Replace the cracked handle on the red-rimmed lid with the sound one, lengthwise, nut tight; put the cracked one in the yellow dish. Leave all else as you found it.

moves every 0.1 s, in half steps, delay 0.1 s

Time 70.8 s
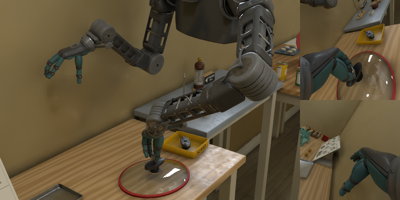C522 R424621607471594483420466451096t515488623i521606624m504606625r487607622e499631694 L505685579500600499519499402017t517471625i521438625m504438625r487442622e566588510

L502502501500610500500
L500502500501610498500e410504541
L500502500499610497500
L500502500498610499500
L500502500500610500500e418492551
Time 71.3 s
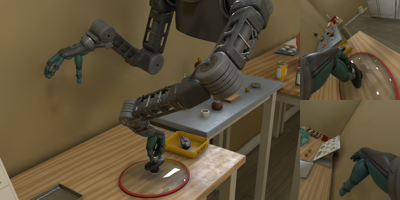C522 R423621607470594483420466451096t515488623i521606624m504606625r487607622e499631694 L505685579500600500430500428017t517470625i522438625m504438625r487442622e545590519

L500502500500610500500
L500502500498610499500
L500502500498610499500e438482549
L500502500498610499500e452486541
L501502498498610499500e470496531
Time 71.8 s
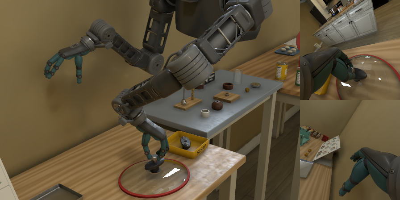C522 R424621607471594483420466451096t515488623i521606624m504606625r487607622e499631694 L505685579499600500402499518017t516470624i522438625m504437625r487442622e528587531

L501502498498610499500e482500522
L501502498498600499500
L501502498498584499500
L501502498498558499500e471468517
L502502497498528499500
